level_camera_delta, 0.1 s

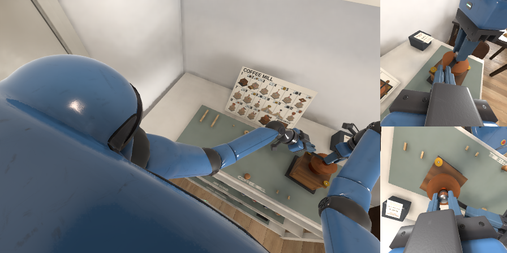R 608 660 255, -1 100 -2, -100 -1 -9, 24. L 542 663 312, 88 45 -16, -18 -1 -98, 7. Base. Camera 882, 0 84 54, 100 0 0

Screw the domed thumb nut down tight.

R500500500500555500492 L500500500500500500493 B500500500
